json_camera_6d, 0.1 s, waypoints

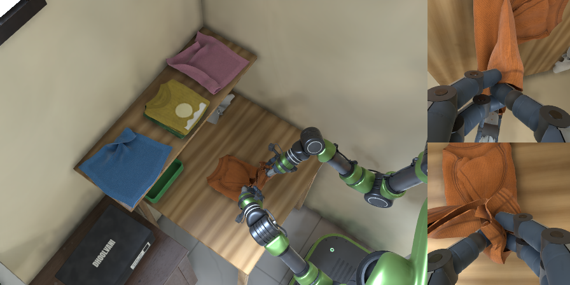R 210 96 1647, -37 23 90, 58 -70 42, 0, tips 0 -8 146, 12 5 147, -12 7 148. L 145 177 1597, 18 -27 95, -78 -62 -3, 0, tips 0 1 144, 12 -6 148, -12 3 144. Base. Camera 2493, -4 -44 -90
{"right": {"position": [0.210, 0.096, 1.647], "rotation": [-0.728, -0.675, -0.124, 0.579, -0.701, 0.415], "gripper": 0.000, "thumb": [0.000, -0.008, 0.146], "index": [0.012, 0.005, 0.147], "middle": [-0.012, 0.007, 0.148]}, "left": {"position": [0.145, 0.177, 1.597], "rotation": [-0.598, 0.735, 0.318, -0.782, -0.623, -0.030], "gripper": 0.000, "thumb": [0.000, 0.001, 0.144], "index": [0.012, -0.006, 0.148], "middle": [-0.012, 0.003, 0.144]}, "base": [0.000, 0.000, 0.000]}

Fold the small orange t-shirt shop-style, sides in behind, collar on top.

{"right": {"position": [0.224, 0.105, 1.643], "rotation": [-0.727, -0.675, -0.124, 0.580, -0.701, 0.415], "gripper": 0.000, "thumb": [0.000, 0.026, 0.124], "index": [0.012, -0.020, 0.132], "middle": [-0.012, -0.021, 0.132]}, "left": {"position": [0.160, 0.188, 1.595], "rotation": [-0.598, 0.735, 0.318, -0.782, -0.623, -0.031], "gripper": 0.000, "thumb": [0.000, -0.028, 0.124], "index": [0.012, 0.023, 0.131], "middle": [-0.012, 0.022, 0.132]}, "base": [-0.001, 0.000, 0.000]}
